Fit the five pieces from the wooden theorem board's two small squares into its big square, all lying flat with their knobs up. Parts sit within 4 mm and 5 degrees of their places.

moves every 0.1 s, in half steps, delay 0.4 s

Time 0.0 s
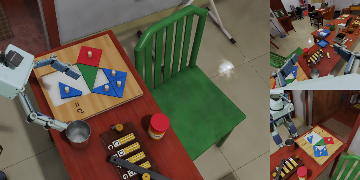C560 R485669332585550486490489401138e346615374

hold
R501504503502498501500
R501510507505498504500
R502520516510494508500
R504532527516490513500
R506542533521486517500
R508552540524484521472e541464452
R507558548524482520500e550464451
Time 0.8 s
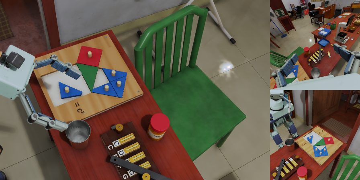C560 R486671334584553490492493401138e347613372

R507564552525480519460e559464444
R507570559525478519460e568458417
R507578563523476518460e580456381
R507576563518476514460e588464363
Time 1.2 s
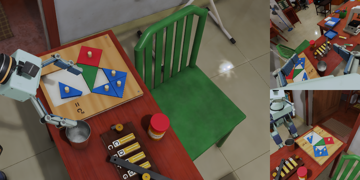C560 R487682343576565509503509401127e355606363

R505566556514478508460
R506556550511480504460e590500342
R504558549507480503500e596518364
R505566552504480501500e596526416
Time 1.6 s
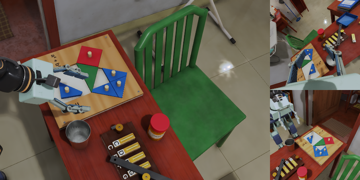C560 R489698356564570532518527405070e372597339

R504566553503480499500
R507564552498480495500
R510564549495480491500
R511566552492478488500
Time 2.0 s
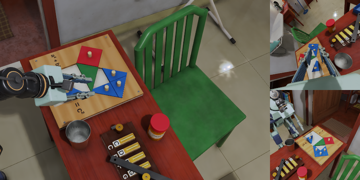C560 R490710367557569545531533411030e393600312

R514570551487476484500
R515568547480476479500
R517560539479478478500e548528584
R516548530480482479500e530524586
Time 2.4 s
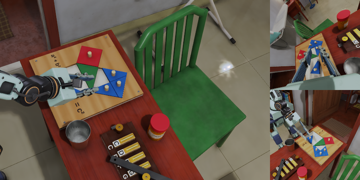C560 R492725379553567552546529416030e411606316

R515536521481486482500e519520575
R511528515486492488500e514516557
R511520511492496493500e510514541
R506514507e506510528
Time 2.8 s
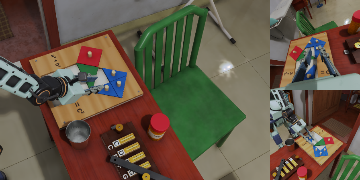C560 R496739387554566551562509422030e423613332

R503506503e501504518
Re498502514
R500502500
Re496500511
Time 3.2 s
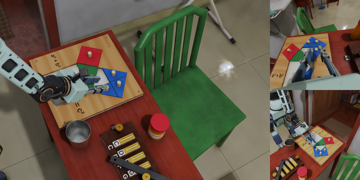C560 R498743390556566549566500425030e425616341

hold
hold
hold
hold
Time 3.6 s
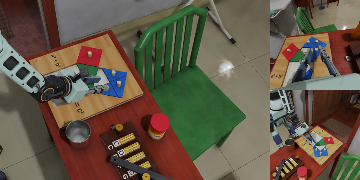C560 R498744390556567549566500424030e425616344

R505508504e504508517
R510518506e510516528
R515530510e516526535
R519536512e520532541
R518536514e520534542
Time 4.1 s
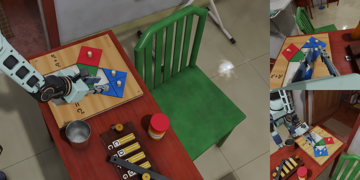C560 R498744390556567549566500424030e425617345

R514530512e513530542
R511522509e506522533
R506514507e502516522
Re499508513
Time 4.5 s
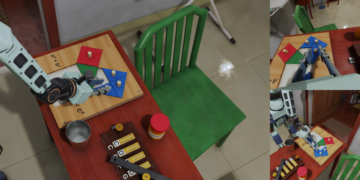C560 R502752393556567549566500425030e429623353

hold
R500500500
R500500500500500500470
hold
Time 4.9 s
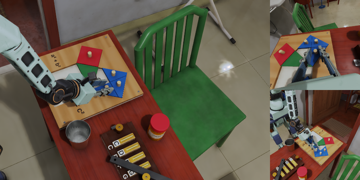C560 R503755394556567549566500425030e430627359

hold
hold
hold
hold
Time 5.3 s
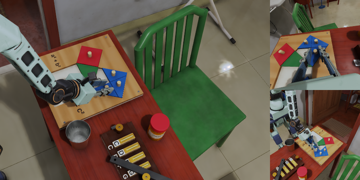C560 R503755394556567549566500425022e430627359

hold
hold
R500490500
R499480502e483486504
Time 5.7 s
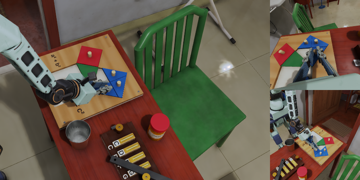C560 R503755394556567549566500425015e430627359

R492476503e475484514
R481480510
R461488521
R442496531e456490545
R424500543e439494566
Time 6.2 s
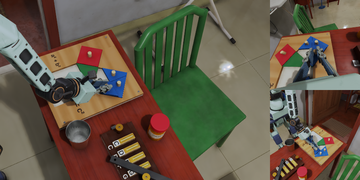C560 R503752394556567549566500425015e427625360

R413500549e429496569
R411500548e422498566
R417500546e420500560
R430502539e429504547
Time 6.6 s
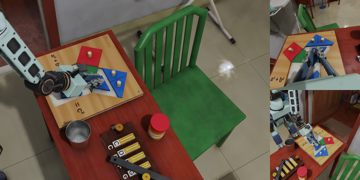C560 R491750401556567549566500425015e417622368

R446502528e449502531
R467504517e472502517
R485506509e490504509
R494506504e500506504
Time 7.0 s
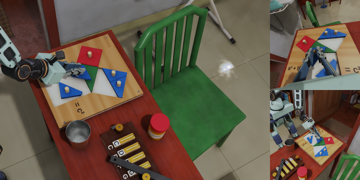C560 R473750410557567549566500424015e401622381

R497504501e503504503
Re502504501
R500502500
hold
